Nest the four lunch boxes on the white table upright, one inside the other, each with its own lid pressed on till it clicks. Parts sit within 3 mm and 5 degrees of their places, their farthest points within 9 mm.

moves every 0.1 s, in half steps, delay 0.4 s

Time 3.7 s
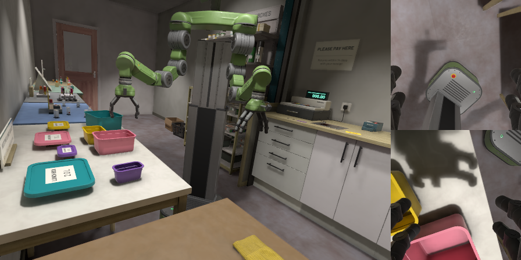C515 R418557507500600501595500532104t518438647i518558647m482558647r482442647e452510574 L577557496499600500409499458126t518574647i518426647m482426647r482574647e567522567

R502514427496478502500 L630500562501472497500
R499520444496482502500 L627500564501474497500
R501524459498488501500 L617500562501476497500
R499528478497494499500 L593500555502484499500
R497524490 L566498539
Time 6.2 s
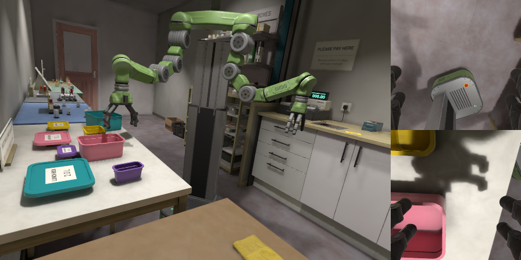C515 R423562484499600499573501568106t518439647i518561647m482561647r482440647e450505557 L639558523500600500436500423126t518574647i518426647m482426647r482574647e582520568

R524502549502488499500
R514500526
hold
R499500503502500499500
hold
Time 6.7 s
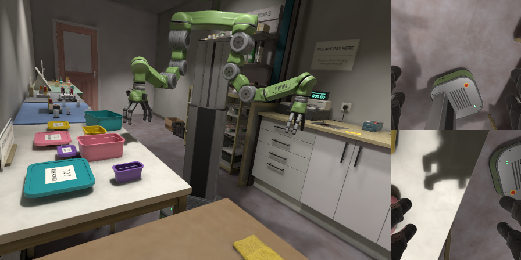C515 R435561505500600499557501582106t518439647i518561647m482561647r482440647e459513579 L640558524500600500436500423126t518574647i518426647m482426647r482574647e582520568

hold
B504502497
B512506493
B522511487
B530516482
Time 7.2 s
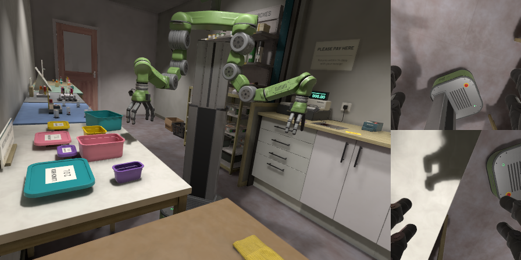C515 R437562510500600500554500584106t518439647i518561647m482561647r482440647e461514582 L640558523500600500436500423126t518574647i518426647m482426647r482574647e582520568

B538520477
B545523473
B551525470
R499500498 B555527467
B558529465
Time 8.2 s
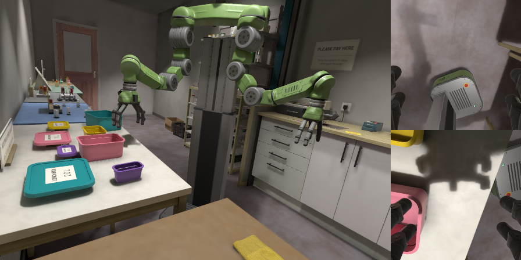C515 R429561485500600500566500575106t518439647i518561647m482561647r482440647e462514553 L631558470500600500425500433126t518574647i518426647m482426647r482574647e580520522

B547523471
B540521476
B533517480
B525513485
B516508490
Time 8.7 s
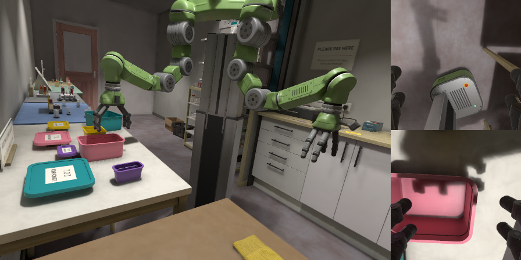C515 R419562466500600500574500567106t518439647i518561647m482561647r482440647e459514528 L618558427500600501418500442126t518574647i518426647m482426647r482574647e572520482

hold
hold
hold
hold
hold
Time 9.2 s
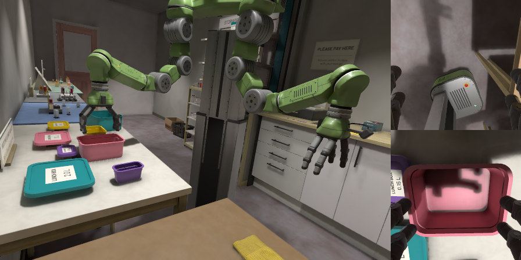C515 R411562454500600500579500561106t518439647i518561647m482561647r482440647e457514515 L606558400500600501414500449126t518574647i518426647m482426647r482574647e566519462

hold
hold
hold
hold
hold
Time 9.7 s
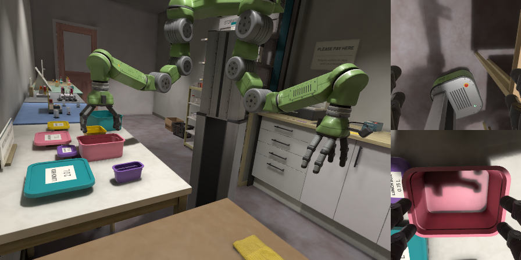C515 R411561455500600500579500561106t518439647i518561647m482561647r482440647e457514515 L606557401500600500414500449126t518574647i518426647m482426647r482574647e566520461

hold
R505514504
R507532505
R507546505
R503552505
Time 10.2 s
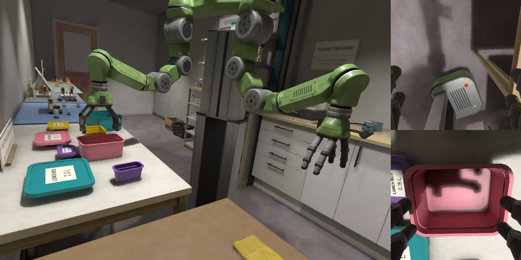C515 R411562454500600500579500561106t518439647i518561647m482561647r482440647e457514515 L606558400500600501414500449126t518574647i518426647m482426647r482574647e566520461

R500542504
R499526503
R499512503
Rt500498500i500502500m500502500r500497500
Rt500492500i500508500m500508500r500492500
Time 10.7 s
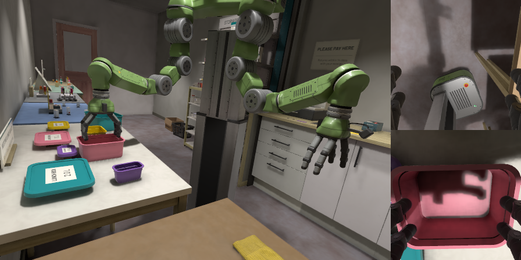C515 R412569455500600500579500561106t518439647i518561647m482561647r482440647e458517516 L606558400500600501414500449126t518574647i518426647m482426647r482574647e566520461

Rt500491500i500509500m500509500r500491500
hold
hold
hold
Rm500503499r500498499
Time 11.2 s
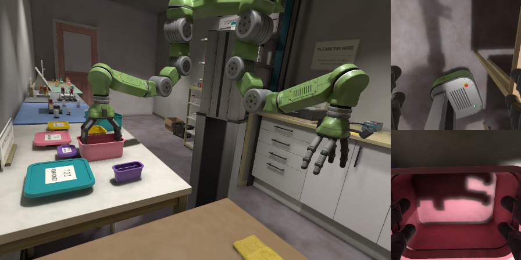C515 R412574455500600500579500561112t518436647i518564647m482564647r482436647e458519516 L606558400500600500414500449126t518574647i518426647m482426647r482574647e566520461

Rt500497499i500503499r500497499
hold
Ri500504499m500504499
Rt500496499r500496499
Rm500505499
Ri500505499
Rt500495498i500505498r500495498
Ri500506498m500506498
hold
R501502502t500494498m500507497
Ri500507497r500494498
hold
R499502503m500508497
Rt500493498i500508497r500493498
R499490503500502500500
R498468505500504500500i500509497m500509496r500493497
R491442516500512500500
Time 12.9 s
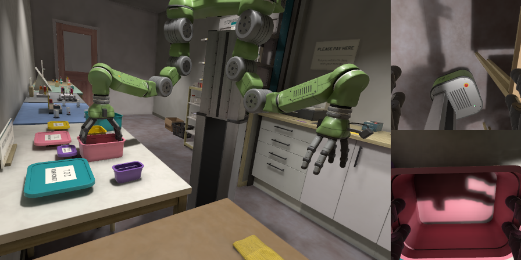C515 R412574455500600500579500561121t518431647i518568647m482568647r482431647e458519516 L606558400500600500414500449126t518574647i518426647m482426647r482574647e566520461

R483422536500522500500t500492498m500510496r500492497
R471418561500532500500t500492497i500510496
R459424585500540500500m500510496
R450440606500544500500m500511496r500491497
R446456620501548497500i500511496
R443470628502548499500r500491496e505472538 Le500502500
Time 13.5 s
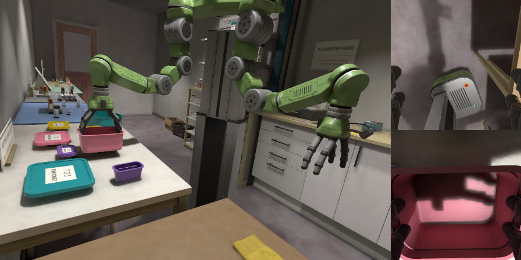C515 R410564458500600500584500554121t518431647i518568647m482568647r482431647e458516517 L606558400500600501414500449126t518574647i518426647m482426647r482574647e566520461

R442480633502550499500m500512496r500490496
R444488637502550499500i500511496
R446494637502548499500i500512496m500512496r500489496
R446498637503548501500
R448500636503550501500i500512495
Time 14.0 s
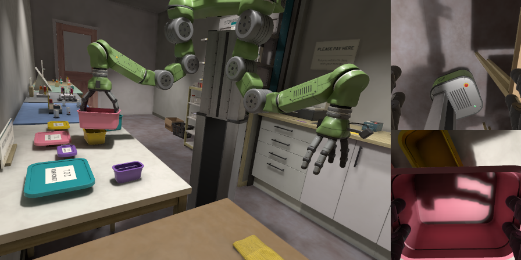C515 R398549485500600499598500518121t518432647i518569647m482569647r482432647e458510527 L606557400500600500414500449126t518574647i518426647m482426647r482574647e566520461

R451502637503550501500m500513495r500488495
R452500639503548501500
R454500638503548501500r500487495
R457500636503546501500i500513495
R464500619503536501500m500514494r500486495
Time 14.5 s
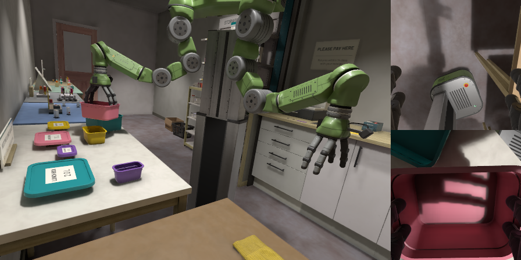C515 R385548515500600499598500479121t518432647i518569648m482569647r482432647e456508534 L606558400500600500414500449126t518574647i518426647m482426647r482574647e566520461

R474498591501522502500
R485498558501510502500
R494498526i500514494r500485494
Re499484503
hold
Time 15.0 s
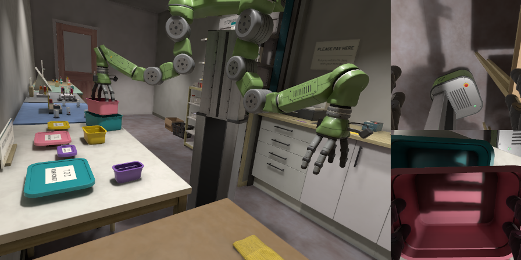C515 R373548552500600499579499439121t518432647i518569647m482569647r482432647e445507542 L606557400500600500414500449126t518574647i518426647m482426647r482574647e566520461

Rm500515494r500484494
Rm500515493r500484493
Ri500514494r500483493
hold
R503498501
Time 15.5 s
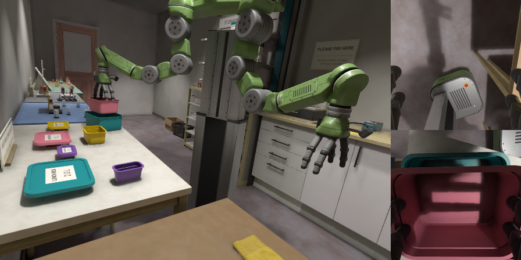C515 R370548560500600500576500436121t518432647i518569647m482569647r482432647e443506544 L606557401500600500414500449126t518574647i518426647m482426647r482574647e566520461

Ri500515493r500482492
Rt500492498
Rm500515494
Ri500515494r500481492
Rm500516493
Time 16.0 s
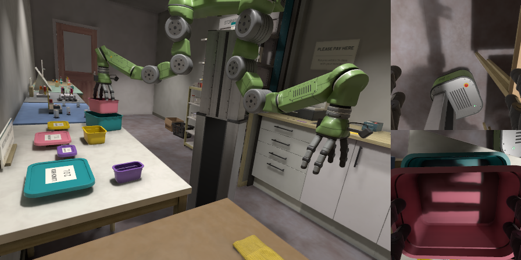C515 R370548560500600500577500436122t518432647i518570647m482569647r482432647e443506544 L606557401500600500414500449126t518574647i518426647m482426647r482574647e566520461

R501500502t500492497r500481492
R503514501503496505500m500515494
R506534499504494512500t500491497r500481491
R505558497504494512500t500491497r500480491
R504574498
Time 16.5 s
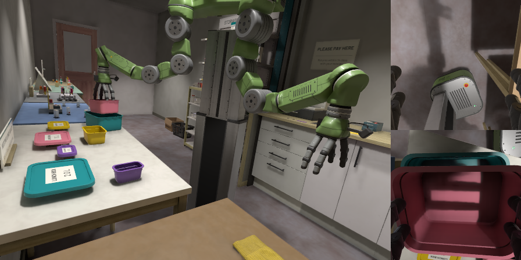C515 R371548559500600500577500436123t518432647i518571646m482570646r482431647e443506544 L606557400500600500414500449126t518574647i518426647m482426647r482574647e566520461

R503572501t500490496i500513495r500480491
R501560502t500488495i500508496m500510495r500499499
R501546502t500501500i500487504m500489503r500514506
R501536502t500512502i500471506m500472506r500528510
R503526501t500525504i500457506m500458506r500539510
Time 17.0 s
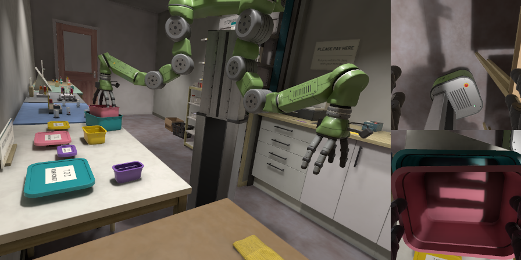C515 R371559559494600502579506439124t518434648i518574645m482574646r482418642e448514543 L606557400500600500414500449126t518574647i518426647m482426647r482574647e566520461

R503520501t500495499i500506499m500505499r500500501
R508522498t500490498i500520496m500519496r500492498
Rt500490497i500519495m500518495r500492497
R503512501496500497500t500506500r500503499
Rt500509500m500500498r500506500
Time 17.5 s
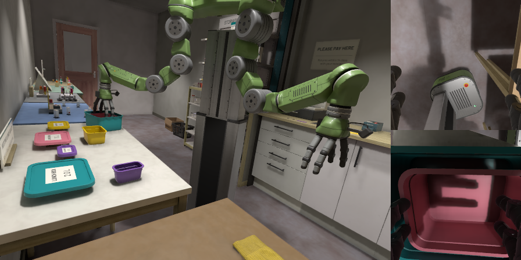C515 R370570559493600503579507439104t518437648i518557650m482558650r482432647e450518542 L606557400500600500414500449126t518574647i518426647m482426647r482574647e566520461

R503506501i500498499m500499499r500507501
Rt500509502i500497501m500497501r500504502
Rt500517503i500482503m500482503r500518504
Rt500527503i500469502m500469502r500531503
Rt500529502i500466500m500467500r500534501
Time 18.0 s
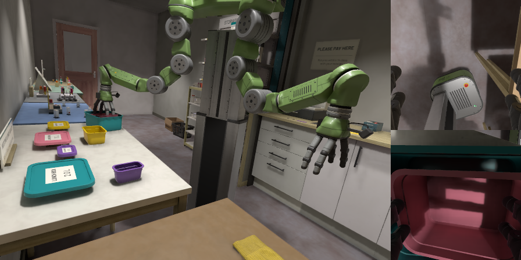C515 R371572559491600503579509439117t518431646i518564647m482564647r482433646e451519542 L606557400500600500414500449126t518574647i518426647m482426647r482574647e566520461

Rt500499500i500513498m500514498r500489497
Rt500492499i500525498r500476497
hold
hold
Ri500504499
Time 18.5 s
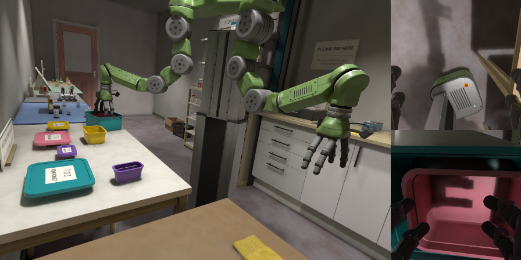C515 R370570560490599504579511439075t518445648i518537649m482536649r482462650e451519542 L606558400500600500414500449126t518574647i518426647m482426647r482574647e566520461

Rm500501499
hold
R502500499499500498500t500501500i500499500m500499500r500501500
R501502493497502490500i500499500
R502502490497504486500t500497500i500504500m500504500r500496500
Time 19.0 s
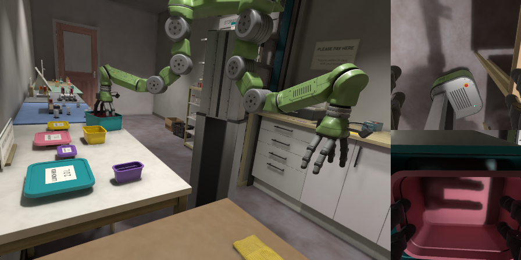C515 R371573559493600502579507439107t518438647i518561647m482561647r482438647e450519542 L606557400500600500414500449126t518574647i518426647m482426647r482574647e566520461

R501500493497504490500t500491500i500509500m500509500r500491500
Rt500492500
hold
hold
Ri500503499m500503499r500498499
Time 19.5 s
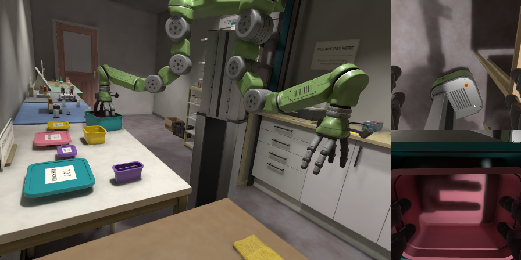C515 R371573558497600501578503438107t518438647i518561647m482561647r482439647e448517542 L606557400500600500414500449126t518574647i518426647m482426647r482574647e566520461

Rt500498499
Ri500504499r500497499
Rt501497499m500504499r500497499
Ri500504498m500504498
Ri500505498m500505498r500496498
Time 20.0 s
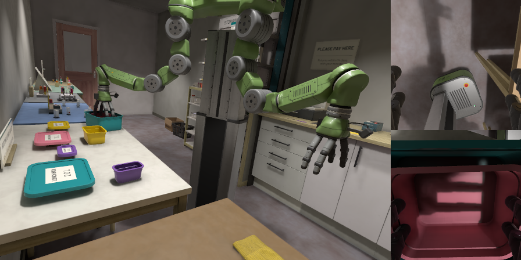C515 R372573557500600500578500437121t518431647i518568647m482568647r482431647e447517543 L606557400500600500414500449126t518574647i518426647m482426647r482574647e566520461

Rt500496499
R501496502i500506498
Rm500506498r500495499
R499498507499502498500
R498500513t500495499i500507498m500507498
R498500513500504500500r500495498
R500500509t500495498r500494498
R501500506t500494497i500507497m500507497r500494497
Ri500508497r500493497
